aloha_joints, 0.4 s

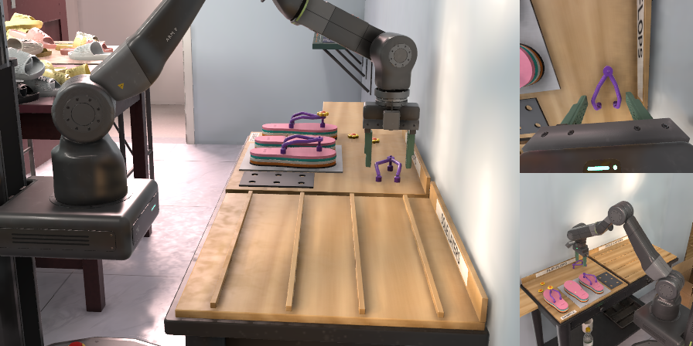R joints -16 52 65 0 63 -72, 663 103 48, 0 0 -100, 100 -5 0, 70. Torso joints 333. Base. Camera 531 -1320 459, -9 95 -30, 100 9 -1
[-0.275, 0.905, 1.132, 0.002, 1.104, -1.251, 0.64, 0.333, 0.000, 0.000, 0.000]

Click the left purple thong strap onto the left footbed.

[-0.274, 0.910, 1.135, 0.002, 1.096, -1.251, 0.28, 0.333, 0.000, 0.000, 0.000]
